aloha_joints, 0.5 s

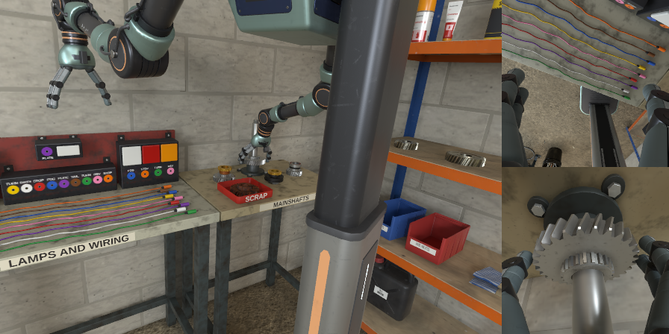R joints 4 27 64 21 -46 -67, 494 -503 64, 39 -18 -90, 51 86 5, 118, tips 0 -68 145, 12 66 147, -12 67 147. L joints 42 -7 73 -5 -115 92, 608 186 339, 0 0 -100, 0 -100 0, 126, tips 0 75 145, 12 -74 147, -12 -74 147. Torso joints 918. Base. Camera -284 598 449, 56 -77 -30, -80 -60 6
[0.732, -0.115, 1.270, -0.094, -2.003, 1.609, 1.00, 0.000, 0.075, 0.145, 0.012, -0.074, 0.147, -0.012, -0.074, 0.147, 0.071, 0.477, 1.119, 0.374, -0.811, -1.170, 0.93, 0.000, -0.068, 0.145, 0.012, 0.066, 0.147, -0.012, 0.067, 0.147, 0.918, 0.000, 0.000, 0.000]

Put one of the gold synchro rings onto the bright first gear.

[0.734, -0.114, 1.266, -0.093, -2.001, 1.609, 1.00, 0.000, 0.075, 0.145, 0.012, -0.074, 0.147, -0.012, -0.074, 0.147, -0.219, 0.578, 1.609, 0.304, -1.037, -0.803, 0.85, 0.000, -0.059, 0.145, 0.012, 0.059, 0.147, -0.012, 0.059, 0.147, 0.918, 0.000, 0.000, 0.000]
